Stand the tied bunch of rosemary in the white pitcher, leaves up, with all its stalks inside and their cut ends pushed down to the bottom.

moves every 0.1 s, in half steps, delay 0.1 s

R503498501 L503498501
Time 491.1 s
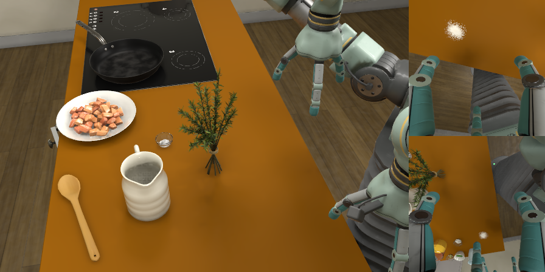C543 R556631423500600500581500442142t500418647i571541647m429541647e536592487 L572650339500600500419500558142t500582647i571459647m429459647e640594317

hold
R503498501500498500500
R504496502502496499500
R504496502501492497500e504496502
R504494502501490494500
R504494502500486493500e509494506
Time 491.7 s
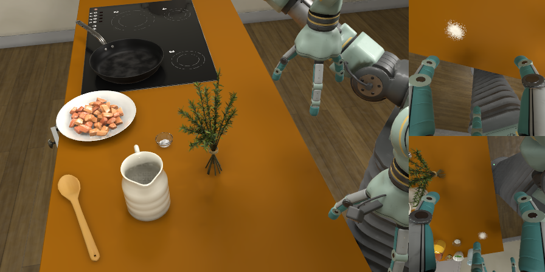C543 R556631423501600500582499443142t500418647i571541647m429541647e536592487 L572650339500600500419500558142t500582647i571459647m429459647e640594318

R502492503500482493500e510494508
R501492504499478491500e514492510
R501492504498476489500e515494512
R499492506497474488500e516492513
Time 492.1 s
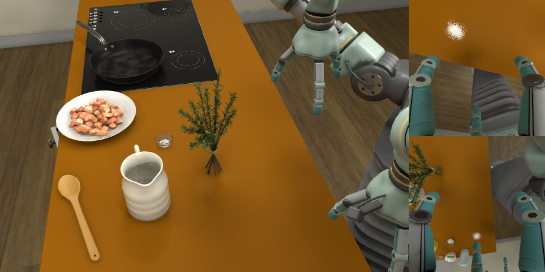C543 R556630424505600501587496451142t500418647i571541647m429541647e538591489 L572650339500600500419500558142t500582647i571459647m429459647e640594318

R499490506496472486500e517492515
R497488507493468483500e519492518
R495488508491466482500e523492521
R492488510486464483500e525494524 L506498501
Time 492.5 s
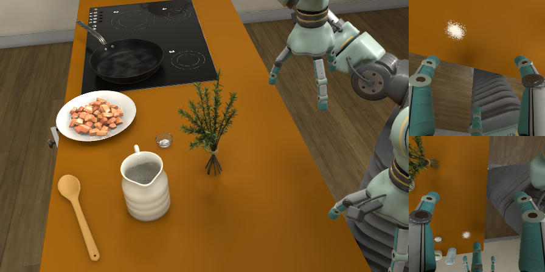C543 R555629425514599500593487466142t500418647i571541647m429541647e541590492 L572650339500600500419500558142t500582647i571459647m429459647e640594318

R490488511482464483500e529494526
R487486513477464484500e530496528
R484486515473464484500e531498530
R480486518470462486500e534500533
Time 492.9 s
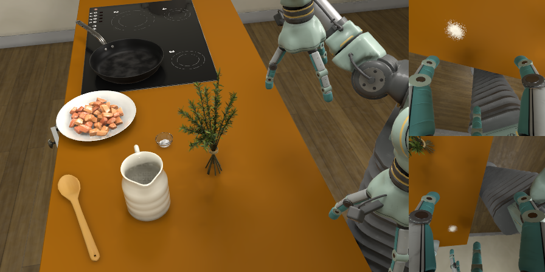C543 R553628426525597495596475488142t500418647i571541647m429541647e546590497 L572650339500600500419500558142t500582647i571459647m429459647e640594317

R477486520465462487500e535502535
R474486522460462490500e537506535
R471486526454464492500e540508539
R468488531450466497500e541514540
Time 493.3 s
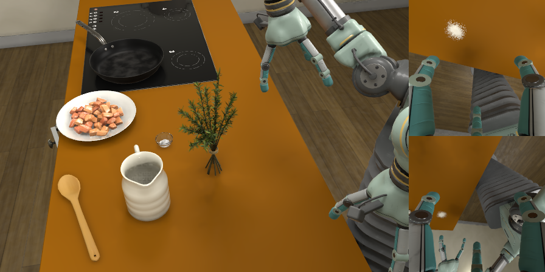C543 R549625429535592483593467515142t500418647i571541647m429541647e552590503 L572650339500600500419500558142t500582647i571459647m429459647e640594317

R464490536445468500500e542516542
R460492541442470507500e542522542
R459494546438472512500e543526544
R456496553437476517500e543532544
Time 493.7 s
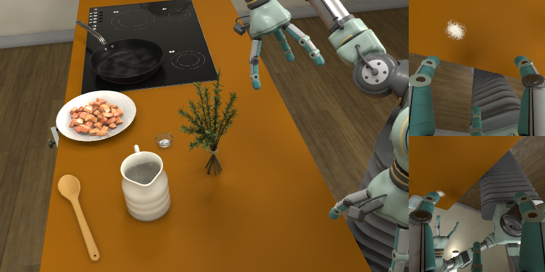C543 R543624434542583463587474541142t500418647i571541647m429541647e559593510 L573650339500600500419500558142t500582647i571459647m429459647e640594317

R453502557436478523500e543536544
R452506562437482527500e542540542
R453512567435486533500e543544541
R454518573438492536500e542548539
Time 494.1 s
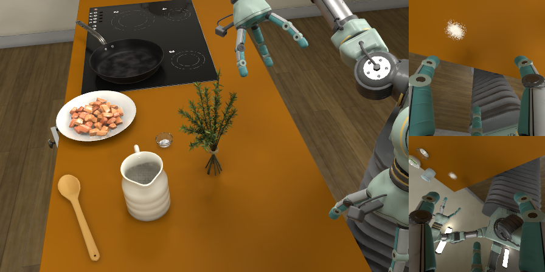C543 R535624442540569439582503557142t500418647i571541647m429541647e567599518 L573650339500600500419500558142t500582647i571459647m429459647e640594317

R455526577441496541500e541552538
R457532581443500544500e540556536
R460538581447504547500e538558533
R463544582451508549500e536560529
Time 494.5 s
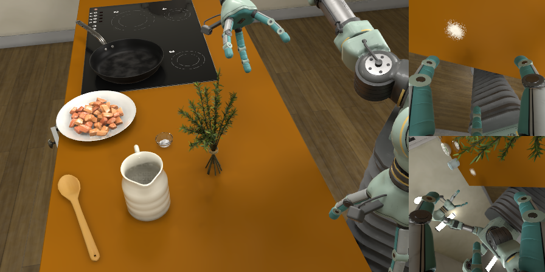C543 R526627454529550419575540552142t500418647i571541647m429541647e575608525 L573650339500600500419500558142t500582647i571459647m429459647e640594317

R467552581456510550500e534560526
R470558579461514550500e533564524
R475564576467516548500e530562521
R480568572470518546500e528560517
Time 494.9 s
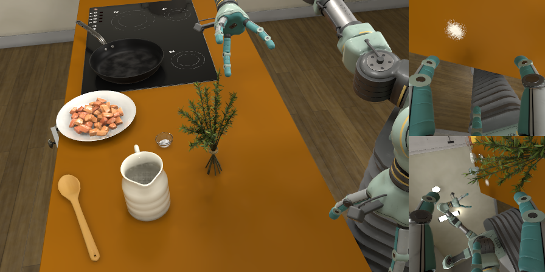C543 R519635467513532406562572532142t500418647i571541647m429541647e582618530 L573650339500600500419500558142t500582647i571459647m429459647e640594317

R483570569474520544500e526560514
R488570563477520541500e524556511
R491572556483520540500e523558509
R495572551488520537500e519552507
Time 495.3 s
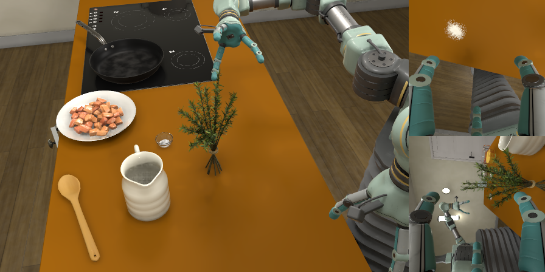C543 R515647479496516401544589513142t500418647i571541647m429541647e587628533 L573650339500600500419500558142t500582647i571459647m429459647e640594317

R498568544490520533500e518548505
R499566539493518529500e512544504
R502562532493516526500e513546501
R503556527495514522500e512538500
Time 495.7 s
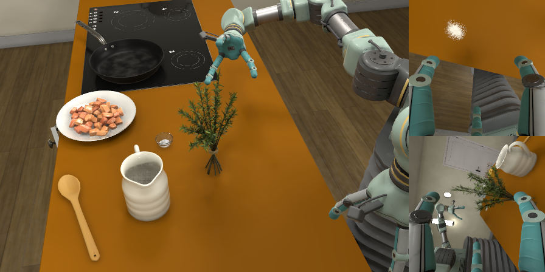C543 R513659487482507402526597502142t500418647i571541647m429541647e591637534 L573650339500600500419500558142t500582647i571459647m429459647e640594317

R505548523498514518500e510536501
R503540519497512514500e504528499
R504534514498510511500e504524499
R504524509498506508500e499518498
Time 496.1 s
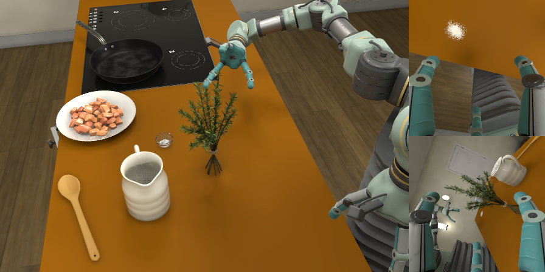C543 R513668491474502404514599498142t500418647i571541647m429541647e593643534 L572650339500600500419500558142t500582647i571459647m429459647e640594317

R504514507502504506500e502508499
Re497504499
hold
R503498501500500500500
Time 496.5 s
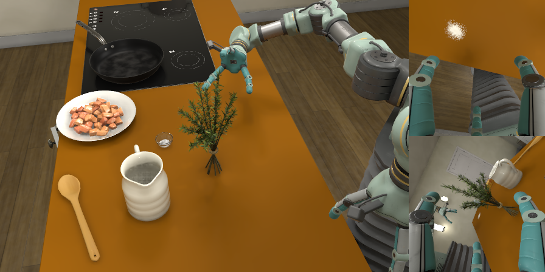C543 R513672493471500404510599497142t500418647i571541647m429541647e594645534 L572649339500600500419500558142t500582647i571459647m429459647e640594317

hold
hold
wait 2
R507494500
hold
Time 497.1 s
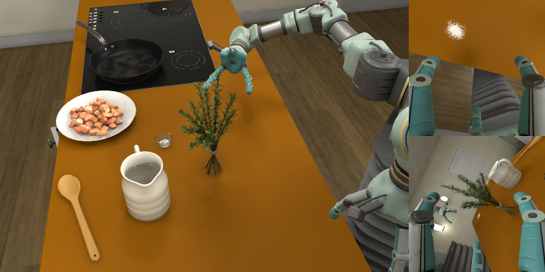C543 R513672493471500404510599497142t500418647i571541647m429541647e594645534 L573650339500600500419500558142t500582647i571459647m429459647e640594317

hold
hold
hold
R499498484
R495500463498502501500
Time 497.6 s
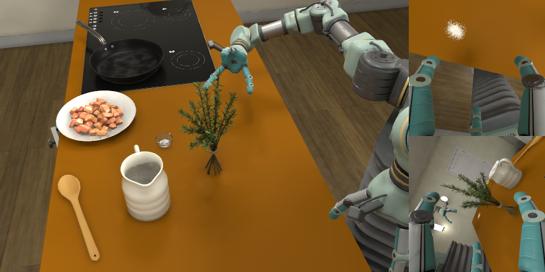C543 R513671493471500404510599497142t500418647i571541647m429541647e594645534 L573650339500600500419500558142t500582647i571459647m429459647e640594317

R489500436498504501500
R485502419499506503500
R482502407498508504500
R479504402498508504500e486518497
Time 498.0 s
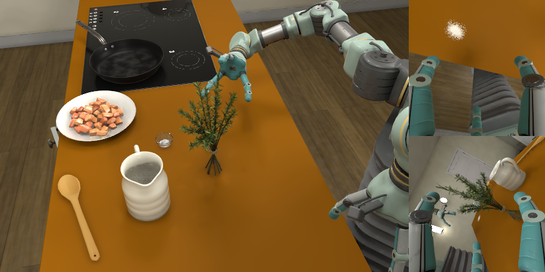C543 R511672482469499405509599496142t500418647i571541647m429541647e595646534 L573650339500600500419500558142t500582647i571459647m429459647e640594317

R475502399495510503500
R473500400497510502500
R471496404
R471494409
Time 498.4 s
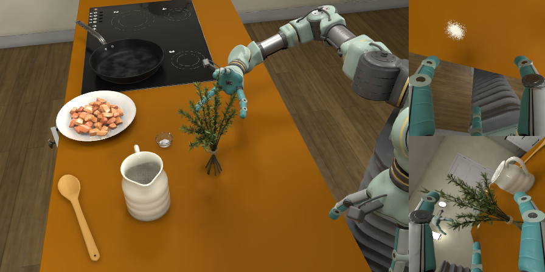C543 R506673465464496407507600493142t500418647i571541647m429541647e593650533 L572650339500600500419500558142t500582647i571459647m429459647e640594317

R471494419
R475494428
R478496438
R481494445
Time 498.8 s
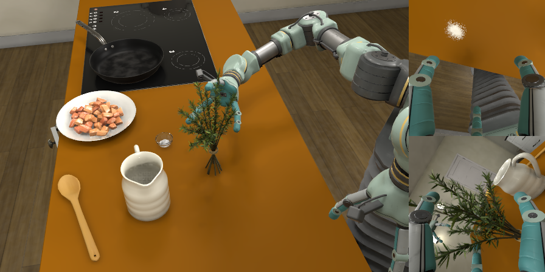C543 R501672451463496407507600493142t500418647i571541647m429541647e586653532 L572650339500600500419500558142t500582647i571459647m429459647e640594317

R485494455
R488494463
R494496476
hold
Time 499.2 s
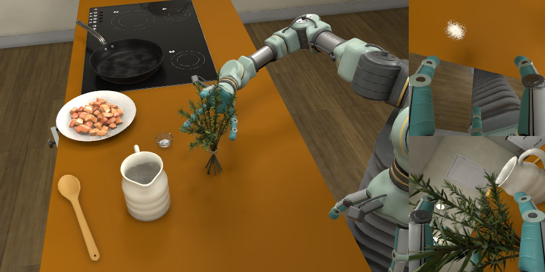C543 R498672444463496407507600493142t500418647i571541647m429541647e580655530 L572650339500600500419500558142t500582647i571459647m429459647e640594317

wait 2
Rt500504500i497498500m503498500
Rt500512500i490494500m510494500
Ri490494500m510494500
Rt500510499i491495499m509495499
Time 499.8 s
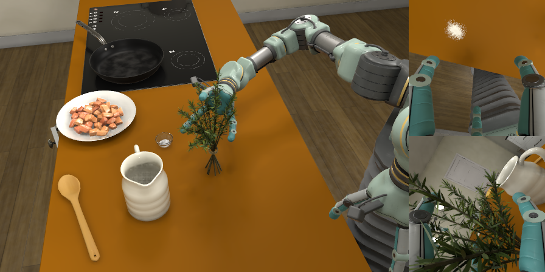C543 R497672443463497407507600493138t500423647i567538647m433538647e579655530 L573650339500600500419500558142t500582647i571459647m429459647e640594317

Rt500507500i491495500m509495500
Rt500505500i490495500m510495500
Rt500505500i490494500m510494500
Rt500506500i490494500m510494500
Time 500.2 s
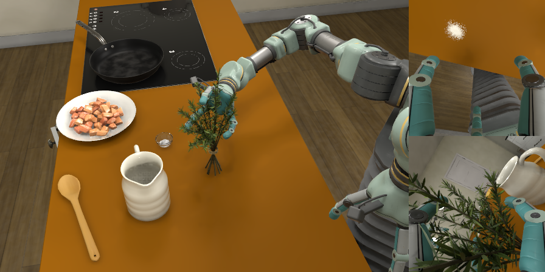C543 R497672443463497407507600493112t500435647i554532647m446532647e579655530 L573650339500600500419500558142t500582647i571459647m429459647e640594317

Rt500507500i490494500m510494500
Rt500508500i490494500m510494500
Rt500508500i494497500m501499500
Rt500509500i501501500m498501500
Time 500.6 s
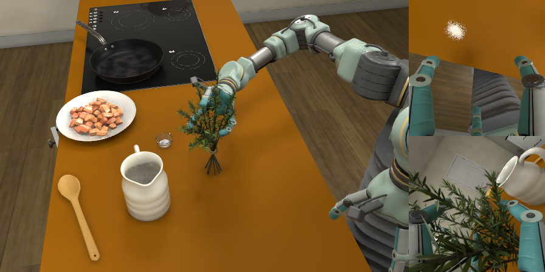C543 R497672443463497407507600493090t500442647i544525647m456525647e579655530 L573650339500600500419500558142t500582647i571459647m429459647e640594317

Rt500509500
Rt500509500
Rt500511500
Rt500501500i495497500m505498500
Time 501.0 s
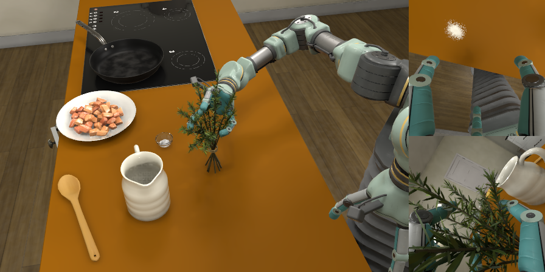C543 R497672443463497407507600493085t500453647i545526647m454526647e579655530 L573650339500600500419500558142t500582647i571459647m429459647e640594317

Rt500501499i490494499m510495499
Rt500502499i487493499m513493499
Rt500504499
Rt500509499i485493498m513493499
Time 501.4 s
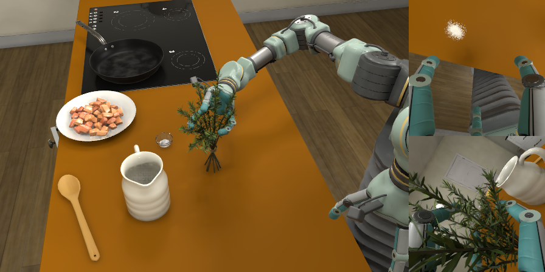C543 R497672443463497407507600493075t500458646i541522646m459523646e579655530 L572650339500600500419500558142t500582647i571459647m429459647e640594317

Rt500508499i487494498m512494498
hold
hold
hold
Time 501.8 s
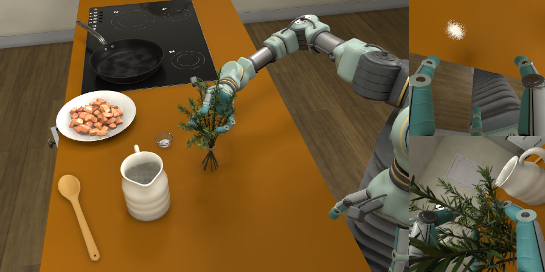C543 R497672443463497407507600493060t500467645i537517646m464518645e579655530 L573650339500600500419500558142t500582647i571459647m429459647e640594317

Rt500495502i496502501m503502502
Ri495502501m504502502
Ri494503501
Ri492502500m507500501
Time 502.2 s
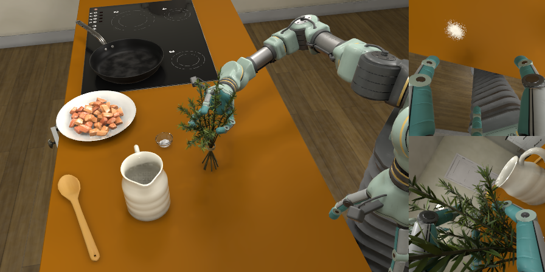C543 R497672443463497407507600493065t500464646i538519647m462520647e579655530 L573650339500600500419500558142t500582647i571459647m429459647e640594317

Ri491501500m508499500
Ri490499499m510498500
Ri489498499m511498499
R503494501i488498499m511498499
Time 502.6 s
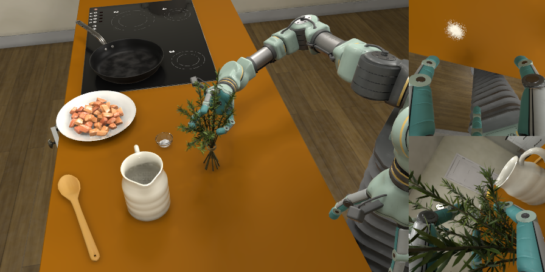C543 R497672443463497407507600493067t500462647i538522648m462521648e579655530 L573650339500600500419500558142t500582647i571459647m429459647e640594317

R503480501i487497498m512498498
R502460499i486497498
R501434497i486496498m512497498
R496412493500498500500i485496497m512498498
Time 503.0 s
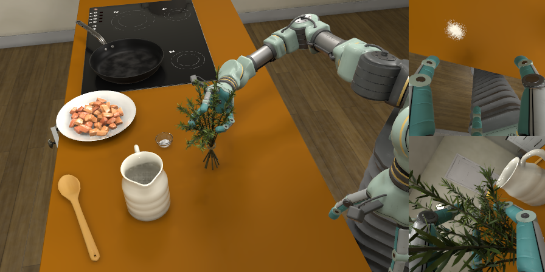C543 R497670443463497407507600493065t500462647i537521647m464520647e579654530 L572650339500600500419500558142t500582647i571459647m429459647e640594317

R487390487500496500500m513498498
R474374479501492502500i484496497e455424493
R458370468498492501500e435422485
R442372459498490501500i484497498m513498499
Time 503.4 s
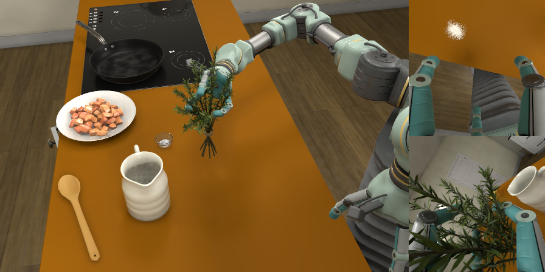C543 R495654441465497406507600494063t500462647i536519646m465519646e576644531 L573650339500600500419500558142t500582647i571459647m429459647e640594317

R428384449498490501500i483497498
R418396441498490501500i483497497m514498498
R407414434498490501500i483497497
R398430428498490501500i482498497m515497498
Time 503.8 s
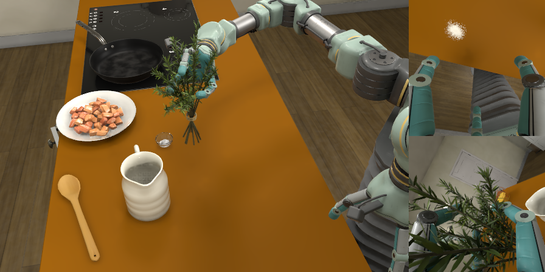C543 R483634433471497404507600495063t500462647i535519646m465520647e562632525 L572650339500600500419500558142t500582647i571459647m429459647e640594317

R394450426500490500500m515497498
R396468425500490500500i482498497
R406486433500490500500i481498497m516497498
R420498443498490501500
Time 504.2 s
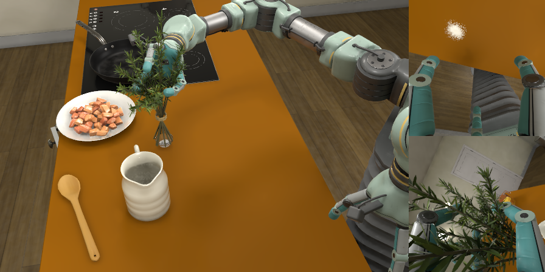C543 R466625420477497403508600495062t500462647i535519646m465519646e542629511 L572650339500600500419500558142t500582647i571459647m429459647e640594317

R439506458498492501500
R459510470m517498498
R480506484500498500500i480498497
hold
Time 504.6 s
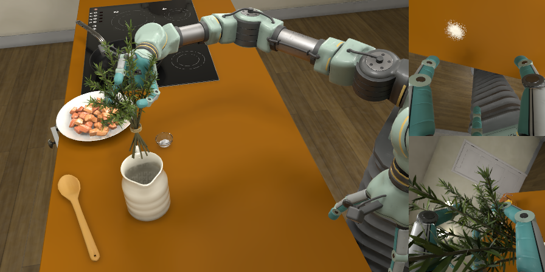C543 R453626412483496402508600495062t500462647i535519646m466519646e529634498 L572650339500600500419500558142t500582647i571459647m429459647e640594317

Ri480498496
R504496499m517497498
Ri479498496m518497498
hold
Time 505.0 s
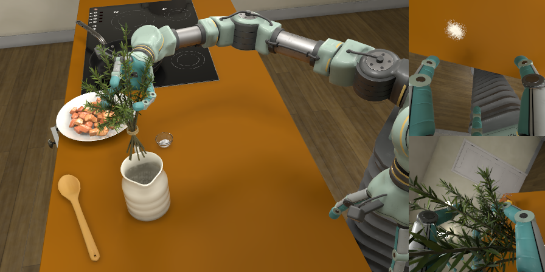C543 R452627411483497402508600495062t500462647i534519647m465519647e528634496 L573649339500600500419500558142t500582647i571459647m429459647e640594317

Ri479498496m518497497
hold
Rm519497497
R507498500
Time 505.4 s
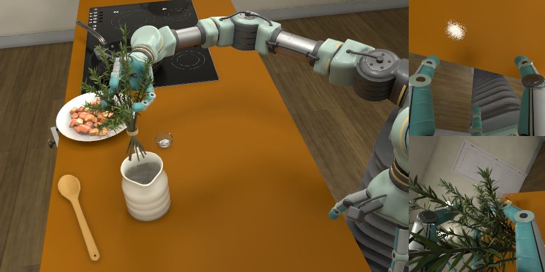C543 R452627411483497402508600495061t500462647i534519646m466519647e528634496 L572650339500600500418500558142t500582647i571459647m429459647e640594317

R513508491i478498496
R518526481m519498497
R519552478i478499495
R516578485
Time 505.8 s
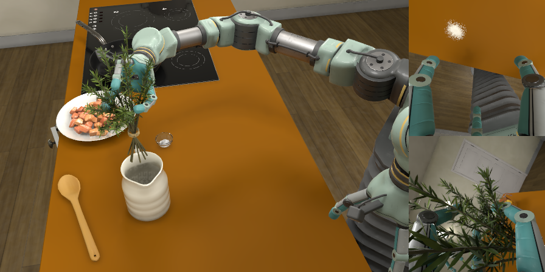C543 R453628410483496402508600495061t500462647i534519647m466519647e528634497 L572650339500600500419500558142t500582647i571459647m429459647e640594317

R509594496498500501500m519498496
R504600507496500501500i478498495
R502602511
R500600512494500499500m519498497
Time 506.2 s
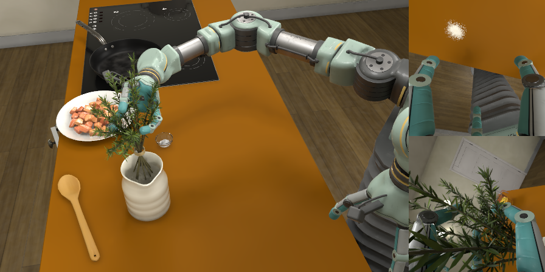C543 R454643408483496402508600494061t500462647i534519646m467519646e528635497 L572650339500600500419500558142t500582647i571459647m429459647e640594317

R501594509494500499500m519498497
R503586508i477498495
R503572505
R503560505498500501500
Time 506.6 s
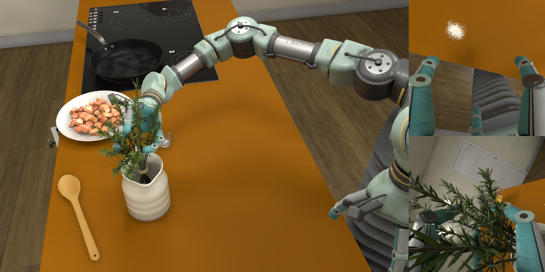C543 R454660410483492402509599491061t500462647i534519646m467519646e526639493 L572650339500600500419500558142t500582647i571459647m429459647e640594317

R504548502
R504538502m519499497
R503530501
R503522501
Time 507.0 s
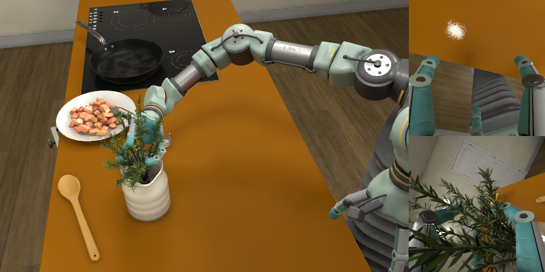C543 R454670410483492402508599490061t500462647i534519646m467519646e524642490 L572650339500600500419500558142t500582647i571459647m429459647e640594317

hold
hold
hold
hold
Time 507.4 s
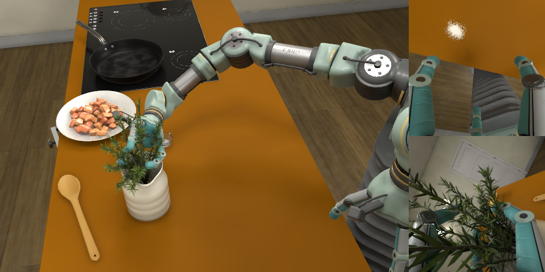C543 R454672410483491402508599490060t500462647i533519646m467518646e523643489 L573649339500600500419500558142t500582647i571459647m429459647e640594317

Rt500496500i480500496m516503498
R504498499t500488500i488505498m507508500
R506498501t500480500i498510500m498514501
R506496506t500475499i509516501m487520501
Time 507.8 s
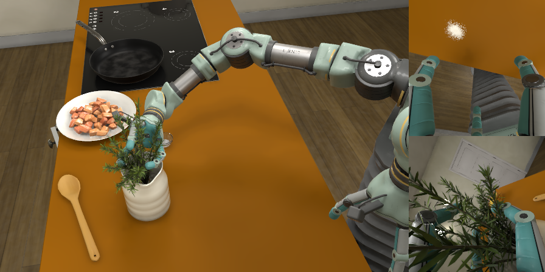C543 R453672410483491402509599490064t500458647i533520646m466519647e523644488 L572650339500600500419500558142t500582647i571459647m429459647e640594317

R509494513t500474500i523521502m474522500
R509494521t500477500i534525499m466516499
R511496531t500486500i532522495m474505498
R510500541i526517491m486498498
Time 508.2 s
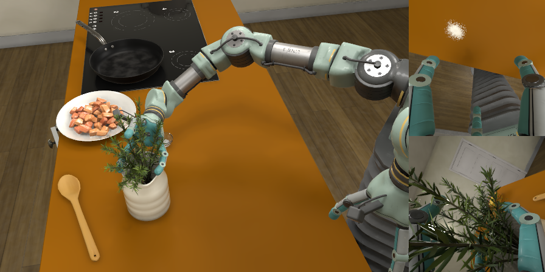C543 R454672412483491402508599490123t500426647i550539650m443543648e523643490 L573650339500600500419500558142t500582647i571459647m429459647e640594317

R512504554t500495499i518511490
R513504563i513507492
R515504578t500498500i509505494
R519504591i507503496
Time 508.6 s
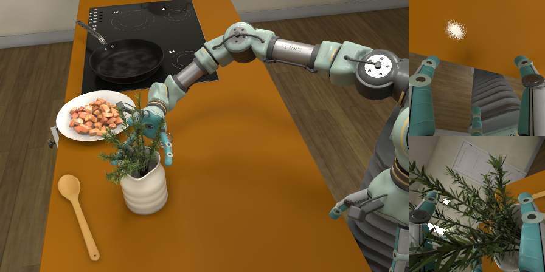C543 R455671419483491402507599490142t500417646i575547645m430541647e525641492 L573649339500600500419500558142t500582647i571459647m429459647e640594317

R520504597i504502497
R521502594i502501499
R519500581i499502500
R517498566i497502500
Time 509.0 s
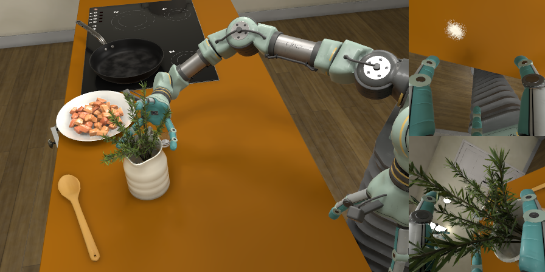C543 R458672434483492402507599490142t500418647i579544643m429541646e528638496 L573650339500600500419500558142t500582647i571459647m429459647e640594317

R512496547i494499502
R509494532i494496503
Ri495495503
R505496508
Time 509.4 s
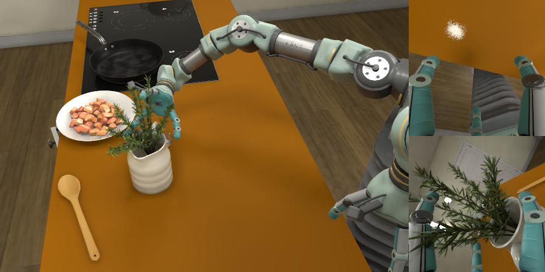C543 R459672444483492402508599490142t500418647i574545645m429541646e529637498 L572650339500600500419500558142t500582647i571459647m429459647e640594317

hold
hold
R504496499
R504494499
R506484501500502500500
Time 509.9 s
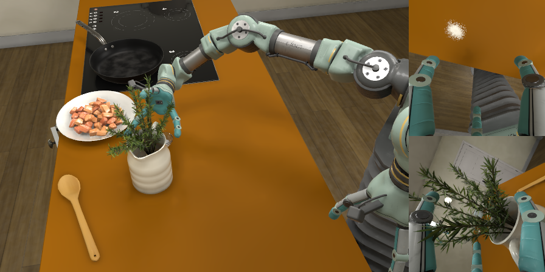C543 R460672445483492402508599490142t500418647i571541647m429541646e529637498 L572650339500600500419500558142t500582647i571459647m429459647e640594317

R509472503503508501500e518480524
R516468513504518502500e537462542
R525474524508526505500
R536496536510532505500
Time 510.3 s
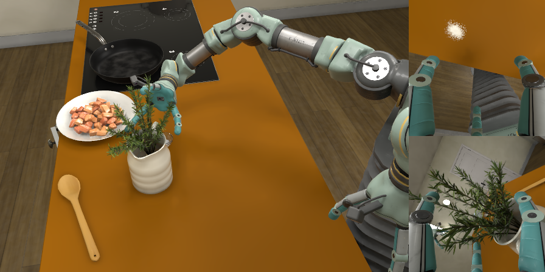C543 R460669446477493403507599491142t500418647i571541647m429541646e532634501 L572650339500600500419500558142t500582647i571459647m429459647e640594317

R541518540513534506500
R540544539514534503500
R534558533514532503500
R524564525511528502500
